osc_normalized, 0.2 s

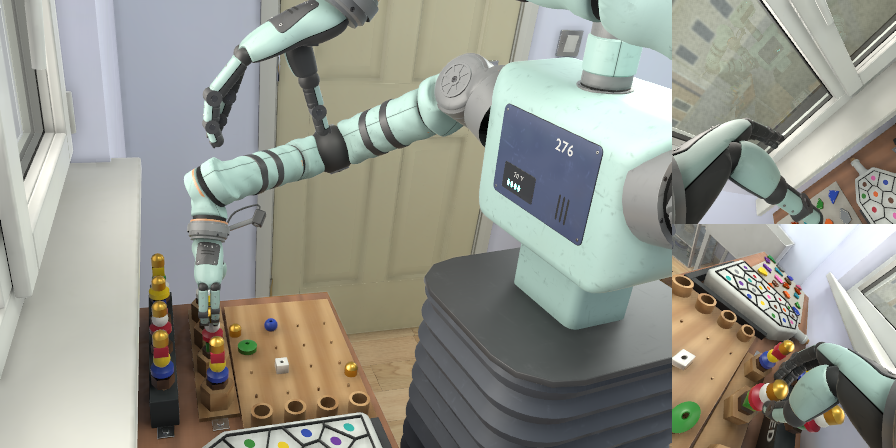R 476 -223 123, -1 -1 -100, 36 93 -1, 27, tips 13 20 104, 20 58 105, 6 59 105. L 482 82 530, 0 0 -100, -100 0 0, 81, tips 13 10 103, 18 -89 104, 3 -90 105. Base. Camera 637 590 705, -36 -82 -45, -93 37 8

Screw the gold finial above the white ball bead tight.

[0.001, 0.002, 0.003, 0.009, -0.005, 0.633, 0.34, 0.000, 0.000, 0.000, 0.000, 0.000, 0.000, 0.000, 0.000, 0.000, 0.002, -0.001, -0.001, 0.000, 0.000, 0.000, -1.00, 0.000, 0.000, 0.000, 0.000, 0.000, 0.000, 0.000, 0.000, 0.000, 0.000, 0.000, 0.000]
